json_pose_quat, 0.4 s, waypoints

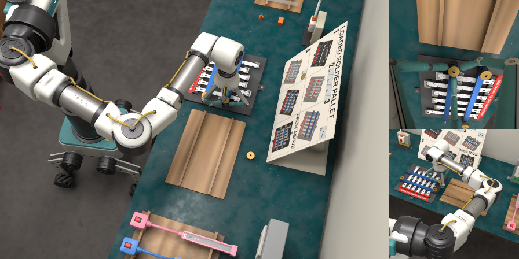R 622 -55 13, 0 0 -100, -86 51 0, 31, tips 0 -21 167, 18 11 167, -19 11 167. Base. Camera 674 -793 1253, -10 45 -89, 99 15 -4
{"arm": {"position": [0.622, -0.055, 0.013], "rotation": [0.001, 0.496, -0.868, 0.000], "gripper": 0.031, "thumb": [0.000, -0.021, 0.167], "index": [0.018, 0.011, 0.167], "middle": [-0.019, 0.011, 0.167]}, "base": [0.000, 0.000, 0.000]}

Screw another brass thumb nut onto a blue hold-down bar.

{"arm": {"position": [0.622, -0.056, 0.014], "rotation": [0.001, 0.878, -0.479, -0.002], "thumb": [0.000, -0.021, 0.168], "index": [0.019, 0.011, 0.167]}}
